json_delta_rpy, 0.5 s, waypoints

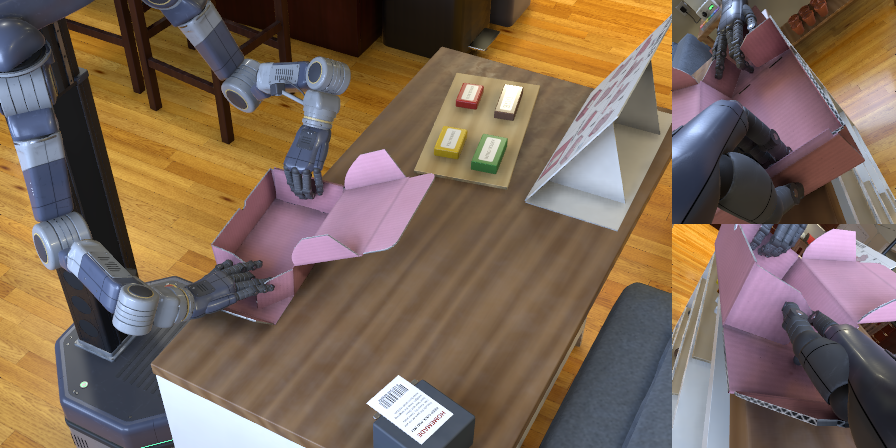R 478 -226 -6, 12 36 -92, 34 86 38, 2, tips 56 103 74, 25 142 99, 6 99 123, -35 143 97, -43 123 83. L 460 72 45, 1 -4 -100, -7 100 -4, 7, tips 15 -28 123, 21 -50 125, 3 -50 124, -12 -51 120, -28 -49 109. Base. Camera 1286 -1171 1320, -38 63 -68, 87 48 -4

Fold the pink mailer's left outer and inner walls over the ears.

{"right": {"position": {"x": -1.3, "y": 1.7, "z": 9.1}, "rotation": {"roll": -1.0, "pitch": 1.0, "yaw": -0.3}, "grip": 0.00, "thumb": {"thumb_x": 0.5, "thumb_y": 0.3, "thumb_z": 0.7}, "index": {"index_x": 6.3, "index_y": 3.6, "index_z": -5.0}, "middle": {"middle_x": 2.0, "middle_y": -7.5, "middle_z": 1.1}, "ring": {"ring_x": -9.3, "ring_y": -9.9, "ring_z": 7.0}, "little": {"little_x": 3.5, "little_y": -0.1, "little_z": 1.6}}, "left": {"position": {"x": 0.6, "y": 3.0, "z": -5.4}, "rotation": {"roll": 0.1, "pitch": 0.3, "yaw": 0.5}, "grip": 0.00, "thumb": {"thumb_x": 4.0, "thumb_y": -32.1, "thumb_z": -13.1}, "index": {"index_x": -3.0, "index_y": 24.0, "index_z": -14.0}, "middle": {"middle_x": 2.6, "middle_y": 11.7, "middle_z": -6.8}, "ring": {"ring_x": 0.0, "ring_y": 2.0, "ring_z": -1.0}, "little": {"little_x": 1.3, "little_y": 2.5, "little_z": -1.0}}}
